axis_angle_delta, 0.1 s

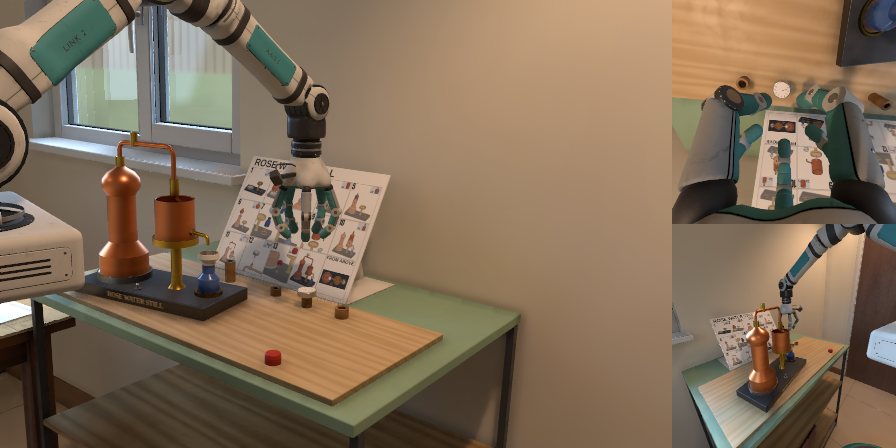R 675 115 173, 0 -1 -100, 58 82 0, 58, tips 0 -37 147, 35 -12 146, 21 30 147, -21 30 147, -35 -11 146. Base. Camera -105 -936 492, 62 75 -23, 78 -63 3

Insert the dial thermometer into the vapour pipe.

position: 0.3 -0.3 -5.1; rotation: 0.42 0.15 -0.89 0.5; gripper: 5.8; index: 0.0 0.0 0.0; middle: 0.0 0.0 0.0; ring: 0.0 0.0 0.0; little: 0.0 0.0 0.0
base: 0.0 0.0 0.0
